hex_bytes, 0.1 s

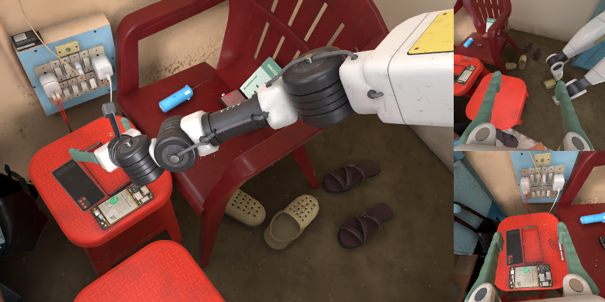R -232 875 547, -49 65 58, 76 0 65, 124. L 49 722 6, 47 62 63, 72 15 -68, 124. Camera 1497, 6 85 52, 100 -7 0

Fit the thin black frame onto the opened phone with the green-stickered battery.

7B77F4842800800800000800800800800800800000
